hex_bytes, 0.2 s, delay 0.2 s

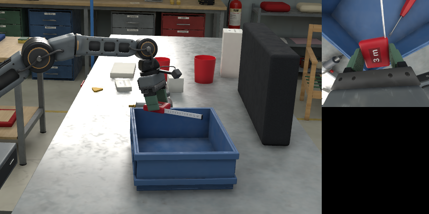R 5 534 1570, 25 96 -11, -38 -1 -92, 63. Camera 705, 1 33 94, 100 -3 0

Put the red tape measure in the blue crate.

7DE7DA92782080A7EC6E5
